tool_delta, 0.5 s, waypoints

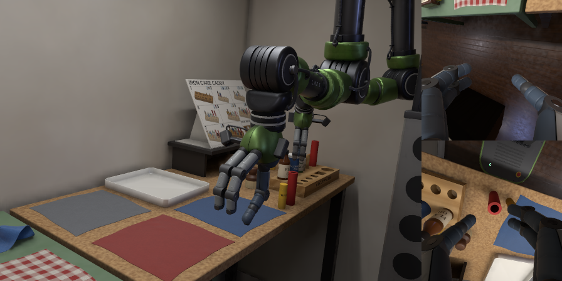R 304 253 1185, -1 100 0, -24 0 -97, 47, tips 0 -33 146, 12 32 147, -12 32 147. L 58 220 573, -33 85 -40, 53 52 67, 60, tips 0 39 145, 12 -38 146, -12 -38 146. Base. Camera 1226, 1 19 98, 100 -6 0

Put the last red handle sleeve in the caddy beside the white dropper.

R492503501501501500501t500500500i500499500m500500500 L506497507499499500501t500500500i500500500m500500500 B503503500
